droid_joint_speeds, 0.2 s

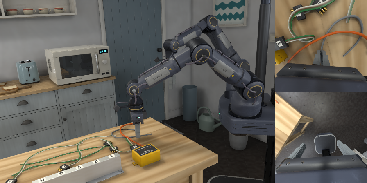R joints -36 42 6 81 -20 72 49, 441 60 166, 0 0 -100, 0 -100 0, 110. L joints 22 46 -1 65 -20 63 8, 554 439 26, 0 0 -100, 39 -92 0, 6. Torso joints 513. Camera 255 1403 522, 27 -92 -28, -96 -27 -7

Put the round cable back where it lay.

[0.00, 0.00, 0.00, 0.00, 0.00, 0.00, 0.00, 0.00, 0.11, -0.27, 0.10, 0.37, -0.10, -0.10, -0.54, 0.95, 0.000]
